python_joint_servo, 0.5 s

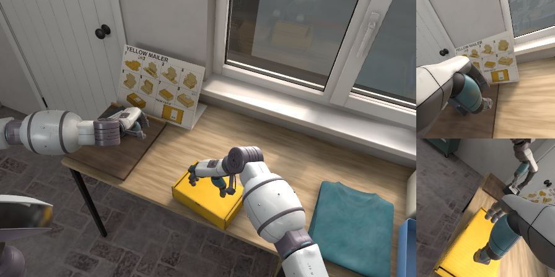R joints 95 50 -70 102 98 -64 -46, 701 -139 902, 6 -1 -100, 3 100 -1, 93, tips 21 1 153, 30 115 155, 6 115 154. L joints 99 52 -80 116 23 -78 98, 800 196 944, 35 -10 -93, -86 -42 -28, 24, tips 21 -36 154, 30 -80 155, 6 -81 154. Torso joints 421. Base. Camera 101 -394 1895, 61 27 -75, 43 -90 3
right.servo_j([1.664, 0.881, -1.229, 1.775, 1.718, -1.124, -0.796])
right.gripper.move(0.093)
right.move_thumb(0.021, 0.001, 0.153)
right.move_index(0.030, 0.115, 0.155)
right.move_middle(0.006, 0.115, 0.154)
left.servo_j([1.727, 0.905, -1.393, 2.023, 0.400, -1.361, 1.705])
left.gripper.move(0.024)
left.move_thumb(0.021, -0.036, 0.154)
left.move_index(0.030, -0.080, 0.155)
left.move_middle(0.006, -0.081, 0.154)
torso.move(0.421)
base.move(0.000, 0.000, 0.000)

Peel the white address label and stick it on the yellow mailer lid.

right.servo_j([1.664, 0.882, -1.230, 1.774, 1.720, -1.123, -0.798])
right.move_index(0.030, 0.115, 0.154)
right.move_middle(0.006, 0.114, 0.154)
left.servo_j([1.758, 0.737, -1.510, 1.835, 0.109, -1.814, 1.760])
left.move_thumb(0.021, -0.035, 0.154)
left.move_middle(0.006, -0.080, 0.155)
